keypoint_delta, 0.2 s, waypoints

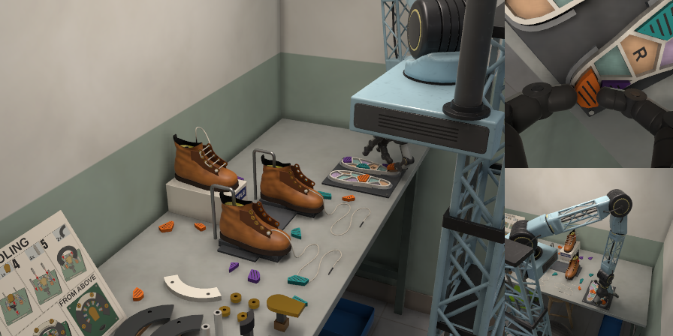R 445 904 1778, -2 100 5, -45 -5 89, 19, tips 0 -24 158, 30 112 167, 0 18 160, -30 113 166. Camera 945, -1 45 89, 100 3 0

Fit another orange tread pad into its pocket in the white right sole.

R500505499499500505503500497t500502499i500500501m500498499r500500500
